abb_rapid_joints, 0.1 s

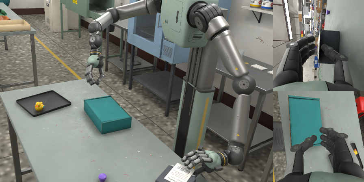R joints 64 40 -80 99 -51 -5 128, 544 -27 187, 14 58 -80, 96 11 25, 8, tips 0 -14 145, 23 12 146, 0 12 147, -23 12 147. L joints -25 44 -26 45 69 44 90, 327 622 77, 100 1 0, 0 1 -100, 15, tips 0 17 145, 23 -18 147, 0 -16 147, -23 -18 147. Torso joints 868. Base. Camera 888 1343 805, -36 -83 -42, -93 36 8
T_ROB_R: MoveAbsJ [64.5,40.0,-80.5,99.0,-50.9,-5.0,127.9], vmax, fine, tool0;
T_ROB_R: g_MoveTo 8.4;
T_ROB_R: Set_thumb [0.0,-13.7,145.0];
T_ROB_R: Set_index [23.0,12.0,146.4];
T_ROB_R: Set_middle [0.0,12.3,146.8];
T_ROB_R: Set_ring [-23.0,12.1,146.8];
T_ROB_L: MoveAbsJ [-25.0,43.9,-26.4,44.5,68.6,43.9,90.3], vmax, fine, tool0;
T_ROB_L: g_MoveTo 15.3;
T_ROB_L: Set_thumb [0.0,16.7,144.9];
T_ROB_L: Set_index [23.0,-18.2,146.6];
T_ROB_L: Set_middle [0.0,-16.3,147.0];
T_ROB_L: Set_ring [-23.0,-17.7,147.0];
Set_torso [868.3];
Set_base [0.0,0.0,0.0];

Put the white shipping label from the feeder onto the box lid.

T_ROB_R: g_MoveTo 8.0;
T_ROB_R: Set_thumb [0.0,-13.2,145.0];
T_ROB_R: Set_index [23.0,11.8,146.4];
T_ROB_R: Set_middle [0.0,12.7,146.9];
T_ROB_R: Set_ring [-23.0,12.5,146.9];
T_ROB_L: MoveAbsJ [-25.1,43.9,-26.4,44.6,68.6,43.8,90.3], vmax, fine, tool0;
T_ROB_L: g_MoveTo 0.0;
T_ROB_L: Set_thumb [0.0,7.1,143.8];
T_ROB_L: Set_index [23.0,-17.6,146.2];
T_ROB_L: Set_middle [0.0,-7.2,144.9];
T_ROB_L: Set_ring [-23.0,-17.6,147.1];
Set_base [0.1,0.0,0.0];
